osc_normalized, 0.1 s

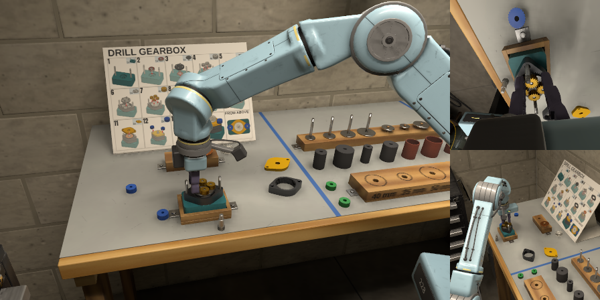R 667 -86 75, 2 0 -100, 39 -92 1, 21. Base. Camera 505 486 506, 15 -85 -50, -98 -18 1

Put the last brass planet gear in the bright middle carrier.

[-0.008, 0.005, 0.006, 0.000, 0.000, 0.000, 0.14, 0.000, 0.000, 0.000]
